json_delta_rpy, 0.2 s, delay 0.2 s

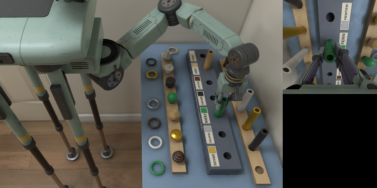R 681 -90 129, 0 0 -100, -100 0 0, 26. Base. Camera 356 -656 901, 1 62 -78, 100 -1 0

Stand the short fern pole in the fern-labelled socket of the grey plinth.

{"arm": {"grip": 0.37}}
